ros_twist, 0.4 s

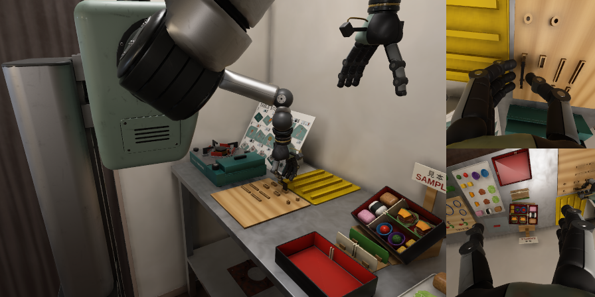R 550 -103 1334, 0 0 -100, 0 100 0, 126, tips 0 -75 145, 23 74 147, 0 74 147, -23 74 147. L 577 287 924, 10 3 -99, -99 -14 -10, 16, tips 0 17 145, 23 -15 146, 0 -16 147, -23 -16 147. Base. Camera 8 -621 1432, 31 89 -34, 94 -34 -3

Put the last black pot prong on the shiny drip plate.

right_twist: {linear: {x: -0.001, y: 0.002, z: 0.000}, angular: {x: 0.00, y: 0.00, z: 0.00}}
right_gripper: {position: 0.126}
right_thumb: {thumb_x: 0.000, thumb_y: 0.000, thumb_z: 0.000}
right_index: {index_x: 0.000, index_y: 0.000, index_z: 0.000}
right_middle: {middle_x: 0.000, middle_y: 0.000, middle_z: 0.000}
right_ring: {ring_x: 0.000, ring_y: 0.000, ring_z: 0.000}
left_twist: {linear: {x: 0.000, y: 0.002, z: -0.007}, angular: {x: 0.00, y: 0.01, z: 0.01}}
left_gripper: {position: 0.016}
left_thumb: {thumb_x: 0.000, thumb_y: 0.000, thumb_z: 0.000}
left_index: {index_x: 0.000, index_y: 0.000, index_z: 0.000}
left_middle: {middle_x: 0.000, middle_y: 0.000, middle_z: 0.000}
left_ring: {ring_x: 0.000, ring_y: 0.000, ring_z: 0.000}
cmd_vel: {linear: {x: 0.000, y: 0.000}, angular: {z: 0.000}}
